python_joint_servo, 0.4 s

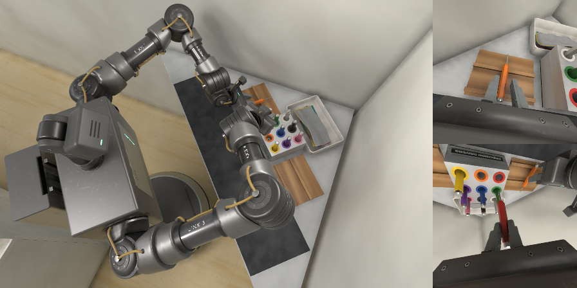R joints 116 8 -110 106 -53 -22 -16, 602 25 1046, 63 31 -71, -41 91 4, 16. L joints 94 26 -113 111 -62 -48 169, 613 181 878, 70 0 -71, -2 -100 -2, 25. Torso joints 692. Base. Camera 308 -351 1969, 8 35 -93, 93 -37 -6
right.servo_j([2.031, 0.139, -1.922, 1.849, -0.924, -0.383, -0.278])
right.gripper.move(0.016)
left.servo_j([1.643, 0.460, -1.979, 1.943, -1.075, -0.844, 2.943])
left.gripper.move(0.025)
torso.move(0.692)
base.move(0.000, 0.000, 0.000)

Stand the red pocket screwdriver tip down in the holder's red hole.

right.servo_j([1.969, 0.081, -1.978, 1.790, -0.864, -0.434, -0.358])
right.gripper.move(0.010)
left.servo_j([1.613, 0.473, -1.983, 1.925, -1.016, -0.868, 2.898])
